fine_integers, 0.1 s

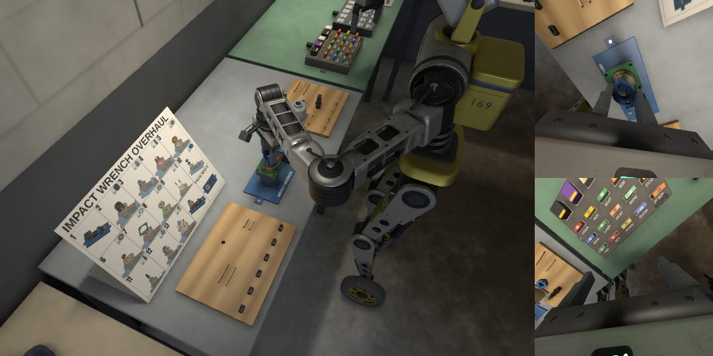R 330 -431 189, 0 0 -100, -50 -87 0, 110. L 412 289 133, 0 0 -100, 80 -59 0, 36. Base. Camera 131 927 911, 25 -56 -79, -91 -41 0
32956,-43090,18907,-30318,8133,-40,11000,41244,28934,13279,28036,14162,-10,3606,0,0,0

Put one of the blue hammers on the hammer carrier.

32935,-43093,18933,-30318,8134,-40,11000,41245,28932,12589,28076,14068,3,2780,-16,0,1
